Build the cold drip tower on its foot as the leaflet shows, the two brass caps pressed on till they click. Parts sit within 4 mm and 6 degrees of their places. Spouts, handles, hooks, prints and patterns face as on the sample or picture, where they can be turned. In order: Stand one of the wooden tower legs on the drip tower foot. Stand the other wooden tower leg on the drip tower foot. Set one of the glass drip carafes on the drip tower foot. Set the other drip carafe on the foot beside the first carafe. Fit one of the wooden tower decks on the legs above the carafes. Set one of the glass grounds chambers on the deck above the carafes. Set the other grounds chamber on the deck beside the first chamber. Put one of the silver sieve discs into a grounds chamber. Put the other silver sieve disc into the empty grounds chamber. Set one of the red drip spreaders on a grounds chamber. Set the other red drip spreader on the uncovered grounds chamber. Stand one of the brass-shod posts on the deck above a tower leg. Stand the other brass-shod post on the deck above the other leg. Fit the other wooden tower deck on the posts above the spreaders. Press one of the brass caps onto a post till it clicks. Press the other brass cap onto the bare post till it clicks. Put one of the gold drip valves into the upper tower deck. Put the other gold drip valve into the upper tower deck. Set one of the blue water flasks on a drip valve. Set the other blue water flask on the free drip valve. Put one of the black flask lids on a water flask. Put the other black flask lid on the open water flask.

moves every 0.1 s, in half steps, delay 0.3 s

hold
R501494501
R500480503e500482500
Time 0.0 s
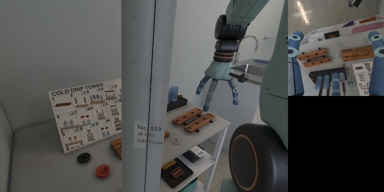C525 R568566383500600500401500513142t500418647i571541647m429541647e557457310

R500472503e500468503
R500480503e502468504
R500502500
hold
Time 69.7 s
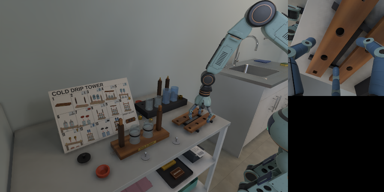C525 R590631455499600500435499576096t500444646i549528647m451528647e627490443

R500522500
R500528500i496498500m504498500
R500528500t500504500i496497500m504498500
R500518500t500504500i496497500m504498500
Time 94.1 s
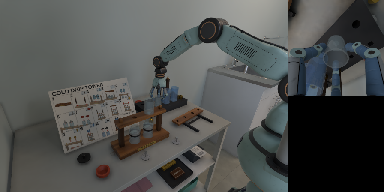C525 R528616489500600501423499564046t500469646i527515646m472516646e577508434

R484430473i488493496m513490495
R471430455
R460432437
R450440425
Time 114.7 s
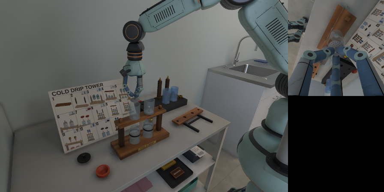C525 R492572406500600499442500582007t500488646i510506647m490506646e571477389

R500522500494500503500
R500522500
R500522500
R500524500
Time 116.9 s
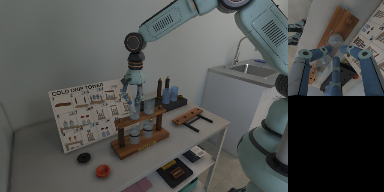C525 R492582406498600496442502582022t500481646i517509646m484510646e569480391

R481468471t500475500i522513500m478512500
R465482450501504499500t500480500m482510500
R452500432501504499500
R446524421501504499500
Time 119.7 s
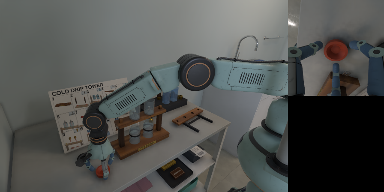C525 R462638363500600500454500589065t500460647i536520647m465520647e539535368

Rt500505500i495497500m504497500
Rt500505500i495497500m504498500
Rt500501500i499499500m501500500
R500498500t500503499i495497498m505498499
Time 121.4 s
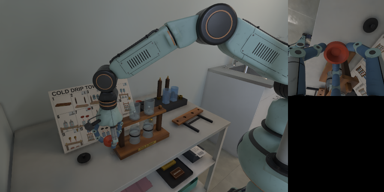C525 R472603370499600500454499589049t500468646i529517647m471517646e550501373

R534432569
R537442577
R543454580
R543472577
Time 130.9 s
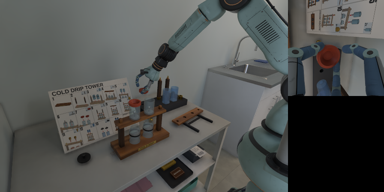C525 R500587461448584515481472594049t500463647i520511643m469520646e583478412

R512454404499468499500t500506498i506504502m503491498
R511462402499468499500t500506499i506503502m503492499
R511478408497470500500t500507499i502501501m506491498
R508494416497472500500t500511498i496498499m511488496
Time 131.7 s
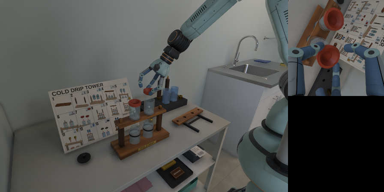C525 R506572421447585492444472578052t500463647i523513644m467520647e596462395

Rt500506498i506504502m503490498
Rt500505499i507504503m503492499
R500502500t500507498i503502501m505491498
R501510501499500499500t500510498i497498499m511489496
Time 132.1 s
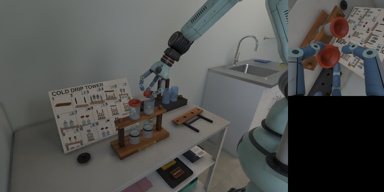C525 R506573417447584489440472575049t500463647i521512643m469520647e596462394

R503518500t500512497i493496497m514487495
R503520500t500513497i493495498m515486495
R503520500
R500520500i499499500m511486496
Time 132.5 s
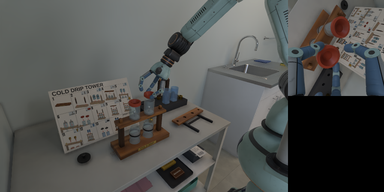C525 R506575417448585489440473575052t500463646i523514644m468520647e596463394

R499516501t500510498i503502501m507487497
R499510501t500507498i506504502m504489498
Rt500506499i507504503m503491499
Rt500505499i506504502m502493499
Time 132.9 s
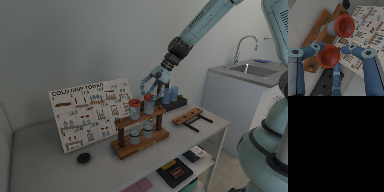C525 R506579417448585489440473575047t500463646i518510643m470521647e593464396

Rt500506499i502502501m504491498
Ri499500500m505493499
R500498500t500502500m502497500
R500496500t500499500i500499500m499500500
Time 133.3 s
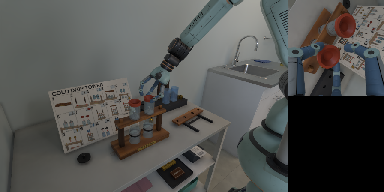C525 R506580418448585489440473575053t500463647i525515645m469521647e593465396

Rt500497500i503501500m497501500
Rt500495500i505502500m496502500
Rt500488500i515509501m490505500
Rt500492500i514508501m492503500
Rt500496500i511507501m495501500
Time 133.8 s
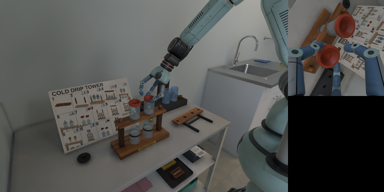C525 R506579418448585489440473575055t500461647i525514645m467522647e593464396

Ri506504500
R500494500m500499499
R500480500
R502462504500498500500t500511500i490494501m509494500
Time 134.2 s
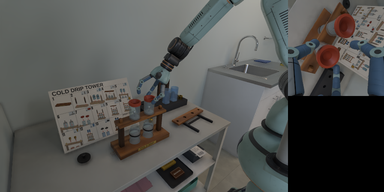C525 R506579418448585489440473575077t500452647i538522646m459525647e593464396

R505448513503494497500t500512500i490494500m510494500
R511442532506486494500t500512499i490494500m510494500
R518444556508478491500t500502499i498499499m502499499
R527454576511472488500t500506498i493496498m506496498
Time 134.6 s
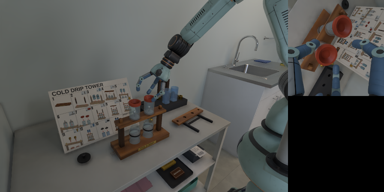C525 R506575418448585488440473575076t500454647i540523646m460523647e595463395

R532464588512468487500t500504500i496498500m504497500
R533474593512468487500t500504501m503498501
R533484593514468488500t500499501i500500501m500500501
R535488594514468488500t500504499i494496498m506497498
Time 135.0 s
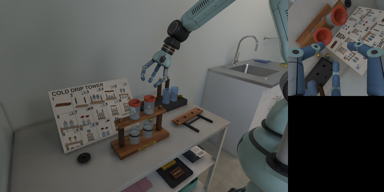C525 R510563429455588486427473563055t500464646i531518646m469518646e600462396

R535494594512468487500t500502499i498499499m503499499
R535500594512468487500t500507498i493496498m508496498
R535504594514468488500t500499501i502501501m498501501
R535506594514468488500
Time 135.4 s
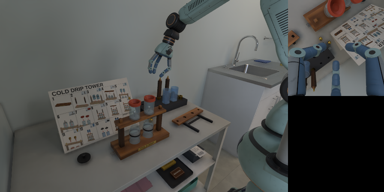C525 R518559449466593485412475540047t500468646i527516646m472516646e598465404

R535510594515468487500i504502502
R533512593515468487500
R535514594514468488500
R535514594514468488500
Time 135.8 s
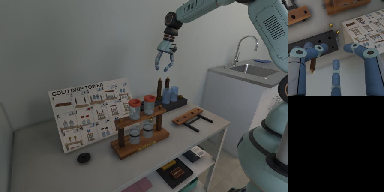C525 R526559470478597488403480515042t500470646i525514646m475514646e594473415

R533514593514468488500
R533516593514468488500
R533520593514468488500
R533526590514468488500
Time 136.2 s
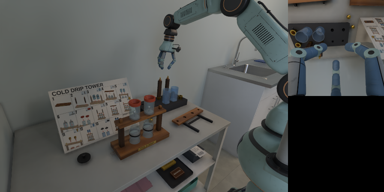C525 R534562491490599494401489489045t500469647i527515647m473515646e591483426

R533534587515468487500
R529544580514470488500
R524556565513472490500
R518570548511478491500
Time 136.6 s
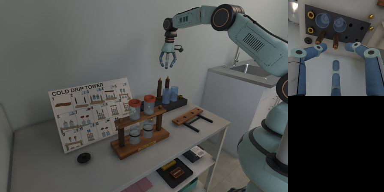C525 R542566511499600502406500465045t500469647i527515647m473515646e589497437

R509582525507488496500
R502590510
R500592503
R499586501
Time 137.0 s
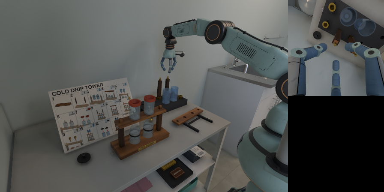C525 R547578526505599511416511447045t500469647i527515647m473515646e589511444

R499576499
R499558499
R499542499
R500528500
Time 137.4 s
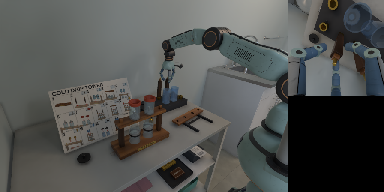C525 R548598527506599512417512446045t500469647i527515647m473515646e588518446

hold
R500502500
hold
hold
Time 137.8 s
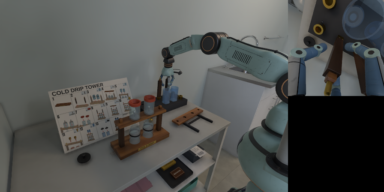C525 R548608527506599512417512446045t500469647i527515647m473515646e587522447

R500504500500498500500t500505500i495497500m504498500
R500510500
R500512500500498500500t500505500i495497500
R500510500t500505500i495497500m504498500
R500506500500498500500t500505500i495497500m504498500
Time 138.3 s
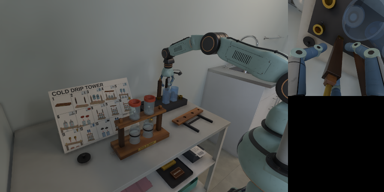C525 R548609527506599512417512445044t500470647i526515647m474515646e587522447

Rt500505500i495497500
Rt500505500i495497500m504498500
Rt500505500i495497500m504498501
Rt500505500i497499499m504498500
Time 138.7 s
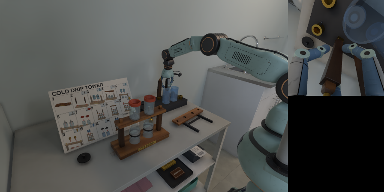C525 R548611527505599513418512444031t500477647i520511647m479513646e587523448

Rt500505500i499500499m499500500
Rt500503498i494497497m505497497
Rt500507496i486492494m512493494
R500498500t500511494i481489490m519489490
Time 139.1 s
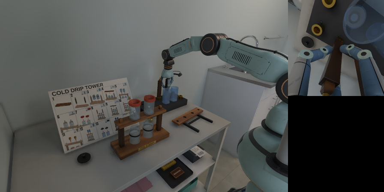C525 R548611527505599513418512444023t500482647i517509648m481511647e587523448

R500486500t500512494i481490489m520490490
R501470501m519492490
R503450500i481492490
R500432497
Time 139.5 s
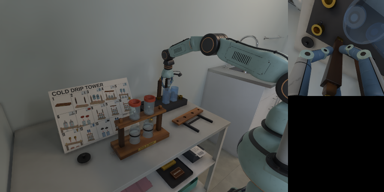C525 R548611527505599512418512444018t500485646i515507646m482509646e587523448

R497418486
R495408473
R492410456
R489418439
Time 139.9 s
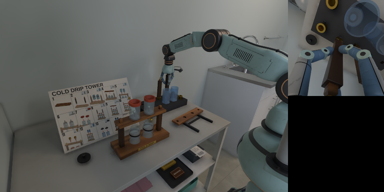C525 R548601527505599513418512444018t500485645i515507646m483509646e587517446

R486436423
R481450410497500500500i480493489
R478464404
R478472401
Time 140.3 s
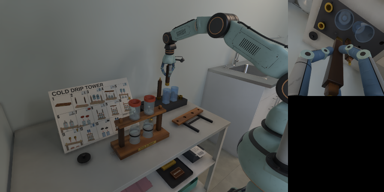C525 R546582518505599513418512444018t500485645i515507646m483509646e589500438

R478480399
R477484397497500500500
R475486399i480493489m519493490
R474488400
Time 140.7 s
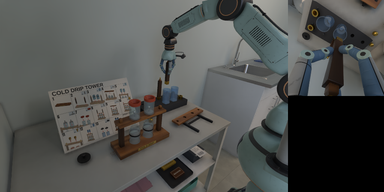C525 R542573497505599512418511444018t500486645i515507646m483509646e590483425

R474490400497502500500
R472488399
R474486400497500500500
R474484400
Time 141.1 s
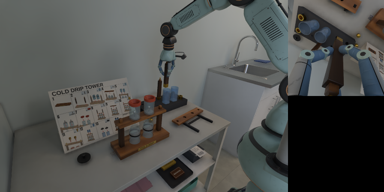C525 R537570475505599512418511444017t500486645i515507646m483510646e591473412

R472486402t500510495i479494489m520493490
R474490403497500500500
R477504409
R480516423
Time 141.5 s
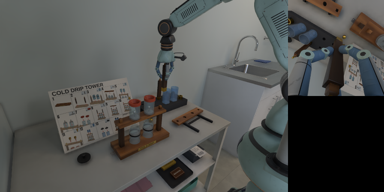C525 R531567453505599511418510444017t500486645i515507646m483510646e592467402

R486520445
R492518468
R495510487499500501500
R498504496
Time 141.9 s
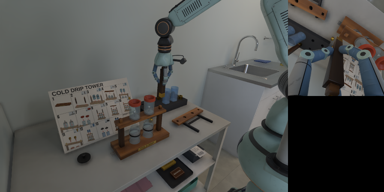C525 R526568433505599510418510444017t500486645i515507646m483510646e592464394

hold
hold
R501510501499502501500
R503520500497504503500
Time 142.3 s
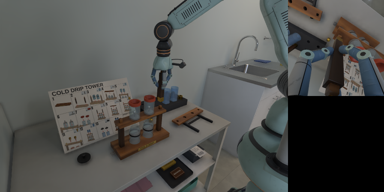C525 R525571429504599510417509444017t500486645i515507646m483510646e591464393

R503526500497506503500
R500526500
R500524500499502501500
R500522500t500509495i479495489m520494490
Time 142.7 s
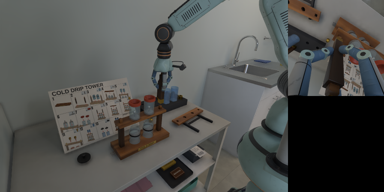C525 R525573429503600508416507446017t500486645i515507646m483510646e591465393

R500522500
R500524500
R500528500501500499500
R500528500
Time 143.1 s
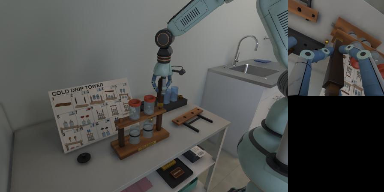C525 R525578429502600508415506447017t500486645i515508646m483510646e589466395

R500528500t500508496
R501524501
R503524500t500510495i482490490m517490491
hold
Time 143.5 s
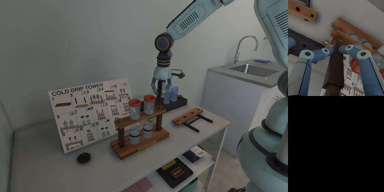C525 R525582429503600508415507447017t500486645i515508646m483510646e587468395

R500522500
hold
R500520500
R501510501
R503502500500500500500t500507497i486494493m514494494
R501498499t500502499i495498498m505498498
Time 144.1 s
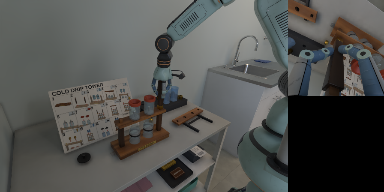C525 R525583429502600508415506447016t500487644i515506645m482508646e587468396

R500496500t500499500i501500500m499500500
Rt500497500i503502500m498501500
Rt500495500i504503500m496502500
Rt500489501i508507500m493506500
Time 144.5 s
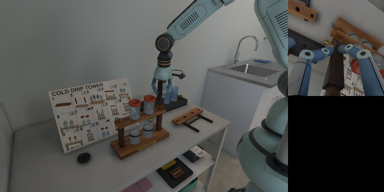C525 R525582428502600508415506447018t500486645i515506646m481509646e587467395

Rm494505500
Rt500493501i505505500m498503500
Rt500497501
R500490500
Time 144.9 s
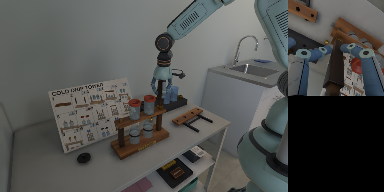C525 R525582429502600508415506447031t500478645i521510646m477512646e587467395

R500476500
R500460500t500499500
R501448499
R500440500
